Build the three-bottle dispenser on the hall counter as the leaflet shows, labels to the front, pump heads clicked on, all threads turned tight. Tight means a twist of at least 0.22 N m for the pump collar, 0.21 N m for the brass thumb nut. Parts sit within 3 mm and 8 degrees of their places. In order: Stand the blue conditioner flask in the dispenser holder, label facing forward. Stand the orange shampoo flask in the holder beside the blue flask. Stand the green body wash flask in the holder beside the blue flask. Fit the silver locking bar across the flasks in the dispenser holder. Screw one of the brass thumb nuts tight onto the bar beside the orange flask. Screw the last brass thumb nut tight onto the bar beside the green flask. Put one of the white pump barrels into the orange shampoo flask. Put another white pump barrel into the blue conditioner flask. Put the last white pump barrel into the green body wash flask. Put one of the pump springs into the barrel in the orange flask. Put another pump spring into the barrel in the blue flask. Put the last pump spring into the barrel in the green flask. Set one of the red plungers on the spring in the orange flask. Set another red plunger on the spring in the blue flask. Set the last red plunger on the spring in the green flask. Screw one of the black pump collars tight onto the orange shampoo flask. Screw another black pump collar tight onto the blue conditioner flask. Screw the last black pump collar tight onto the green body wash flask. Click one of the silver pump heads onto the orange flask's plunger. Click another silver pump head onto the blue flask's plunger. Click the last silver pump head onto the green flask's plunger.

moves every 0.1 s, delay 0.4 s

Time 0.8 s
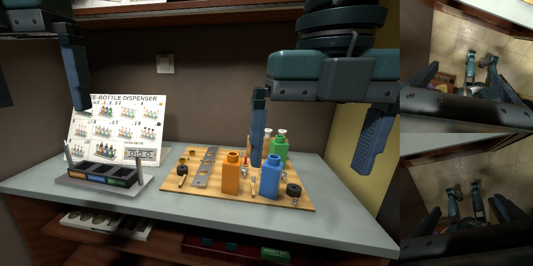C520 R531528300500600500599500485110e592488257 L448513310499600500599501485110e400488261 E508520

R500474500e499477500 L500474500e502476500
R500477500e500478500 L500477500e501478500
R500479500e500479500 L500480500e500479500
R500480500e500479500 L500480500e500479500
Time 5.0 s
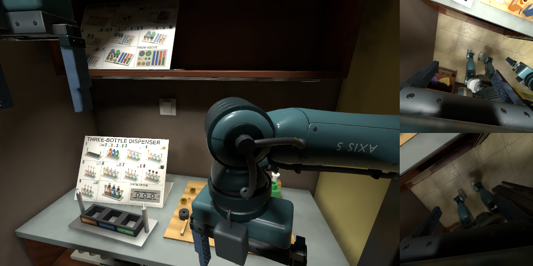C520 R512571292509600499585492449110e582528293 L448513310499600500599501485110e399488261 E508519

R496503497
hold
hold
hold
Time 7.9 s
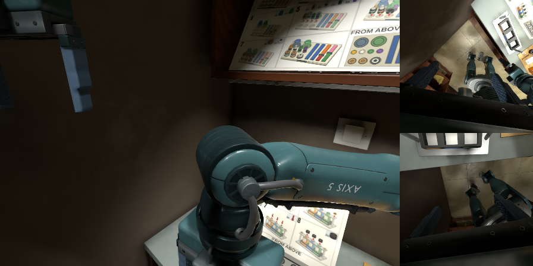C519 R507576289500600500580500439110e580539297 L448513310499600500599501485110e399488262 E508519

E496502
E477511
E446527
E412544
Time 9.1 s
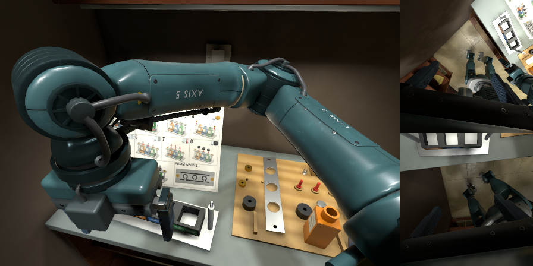C539 R467568282500600500600500501110e520531333 L408505263500600500587501548110e399480195 E470538

hold
hold
hold
R509502511500505500500e518491507
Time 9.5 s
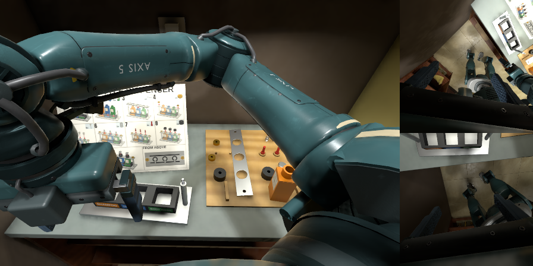C541 R462567279500600500599500511110e510530335 L405504255500600499582501557110e403479186 E465541

R520505524500511500464e536489513
R532507538500518500500
R539509545500522500500
R541510549500523500500
R542510551500524500500
R543510551500524500500
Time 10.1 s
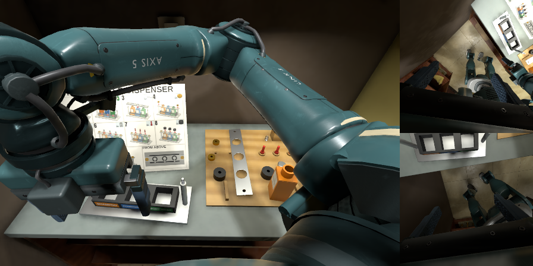C541 R467568286500600500600500500103e523528340 L405504255500600500582501557110e403479186 E465541

R544510551500524499500
R544510549500524499500
R546510547500525499500e562507480
R550510542501525499500e560505474
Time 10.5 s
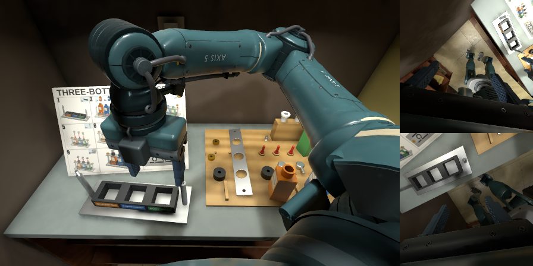C541 R484572306499600500594501467074e553534343 L405504255500600500582501557110e403479186 E465541

R554510536501526499500e560503468
R559511528501526500500
R562510522501526500500
R564510514500525499500
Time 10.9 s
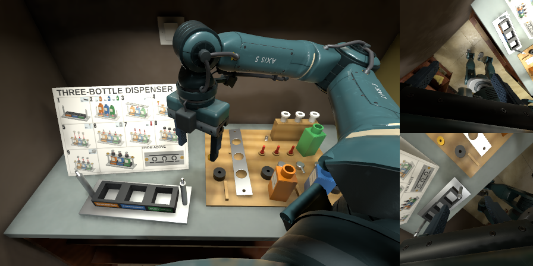C541 R500576324500600499580500440074e573538337 L405505255500600500582501557110e403479185 E465541

R566510508500525499500
R566510504500524500500
R566510503500524500500e533499441
R567509504500525499500e526499443
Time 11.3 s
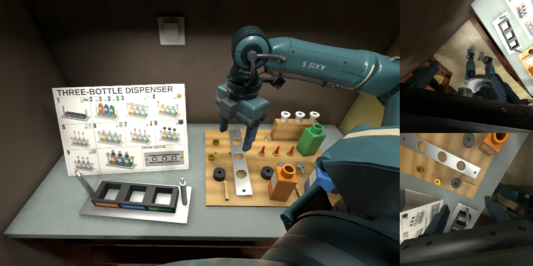C541 R524581337499600500553500415074e597539322 L405504255500600499582501557110e403479186 E465541

R566509504500524499500e518500449
R565510503500523499500e512499455
R563510503500523499500e509500460
R557509503500521499500
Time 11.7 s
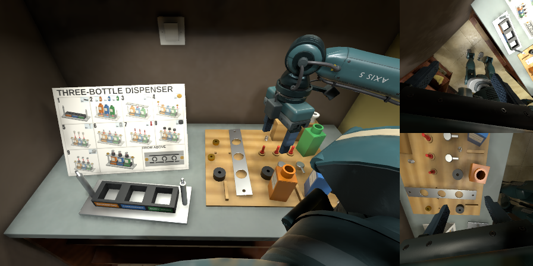C541 R555585340499600500515500401074e616538292 L405504255500600500582501557110e403479186 E465541

R547508503501517500500
R533508502501512500500
R522508501500508499500
R511505501500504499500
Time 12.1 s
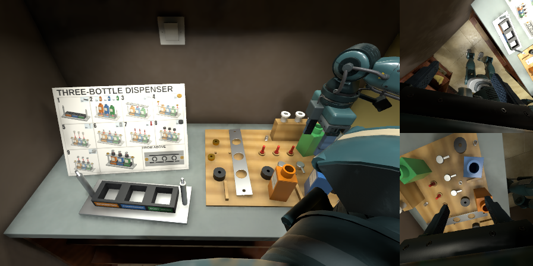C541 R578589341500600500485499401074e620538278 L405504255500600499582501557110e403479186 E465541

hold
hold
hold
hold
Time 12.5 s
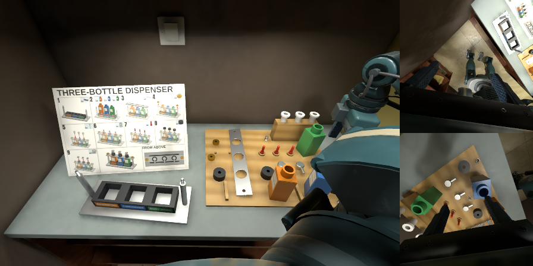C541 R594592342499600500467500406074e621537271 L405504255500600500582501557110e403479186 E465541

R494501489
R489503479500501500500e501503483
R488516474
R489530477500501501500
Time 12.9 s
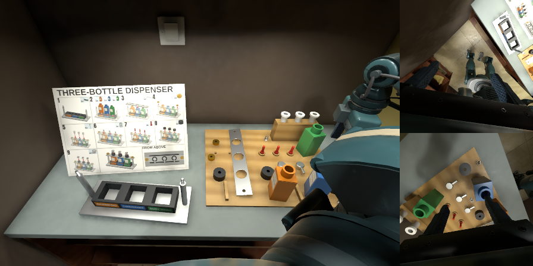C541 R595593342500600500465500406074e621537271 L405504255500600500582501557110e403479186 E465541

R492536485
R496536493e501504498
R499533498e501505503
R500530500e501504505
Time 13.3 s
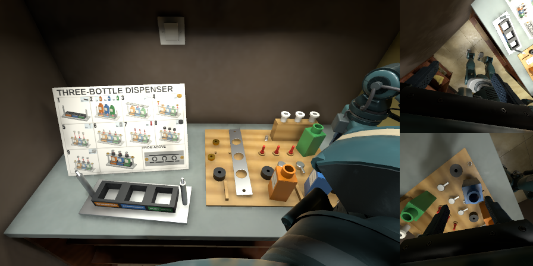C541 R591597334500600500464501407074e621537266 L405504255500600500582501557110e403479186 E465541

R500525500
R500519500
R500510500
hold
